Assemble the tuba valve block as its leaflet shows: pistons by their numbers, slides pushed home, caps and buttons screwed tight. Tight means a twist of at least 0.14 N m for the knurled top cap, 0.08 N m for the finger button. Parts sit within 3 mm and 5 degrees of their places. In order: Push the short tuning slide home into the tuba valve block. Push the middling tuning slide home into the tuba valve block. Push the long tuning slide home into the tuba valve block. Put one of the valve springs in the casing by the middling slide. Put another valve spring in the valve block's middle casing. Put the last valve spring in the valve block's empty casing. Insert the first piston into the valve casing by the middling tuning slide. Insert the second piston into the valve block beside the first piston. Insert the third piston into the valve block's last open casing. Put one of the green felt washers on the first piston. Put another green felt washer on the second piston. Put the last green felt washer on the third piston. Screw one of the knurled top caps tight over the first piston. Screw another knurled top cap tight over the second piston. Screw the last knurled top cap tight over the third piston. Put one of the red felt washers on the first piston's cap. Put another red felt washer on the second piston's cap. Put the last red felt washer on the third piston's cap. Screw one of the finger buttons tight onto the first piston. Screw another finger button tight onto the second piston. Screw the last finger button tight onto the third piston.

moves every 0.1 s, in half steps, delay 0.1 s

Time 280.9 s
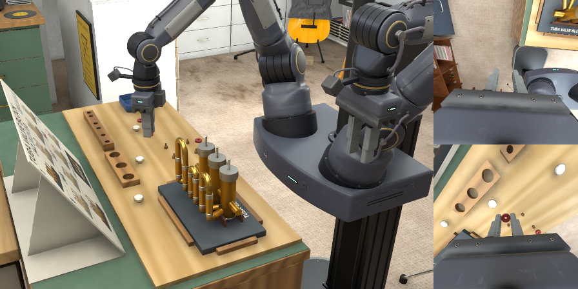C529 R458660552499600500517500599020e512556585 L565618453500600500456500590029e633561491

R553440424499480498500
R554440425499480498500
R556438425500480500500e535492484
R556438425500480500500e535494480
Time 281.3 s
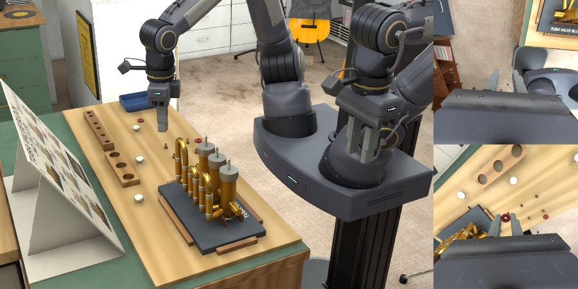C529 R469647536500600500502500600020e520554584 L564618453500600500456500590029e633561491

R556440425500480500500
R556446425500480500500
R559456417500478500500
R561472416499478498500
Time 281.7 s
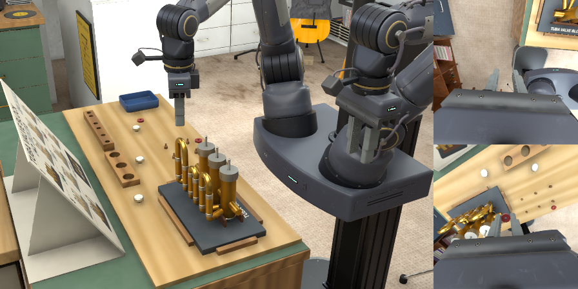C529 R481635519499600501487499599020e526553579 L565618453500600500456500590029e633561491

R564484412499478498500
R565492410498476501500
R566498411498476501500
R565500414499478498500
